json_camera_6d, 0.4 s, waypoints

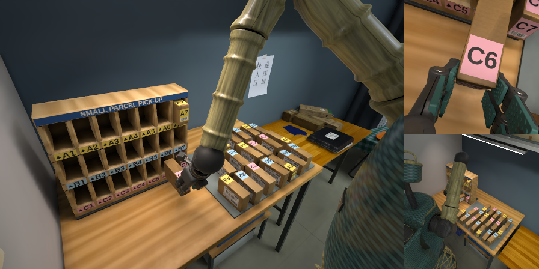R -57 185 726, -33 52 79, 81 -27 52, 43. Base. Camera 649, 4 -86 -51
{"arm": {"position": [-0.057, 0.185, 0.726], "rotation": [-0.481, -0.811, 0.334, 0.813, -0.269, 0.516], "gripper": 0.043}, "base": [0.000, 0.000, 0.000]}

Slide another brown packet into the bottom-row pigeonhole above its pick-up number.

{"arm": {"position": [-0.091, 0.159, 0.768], "rotation": [-0.479, -0.812, 0.332, 0.813, -0.269, 0.516], "gripper": 0.041}, "base": [0.000, 0.000, 0.000]}
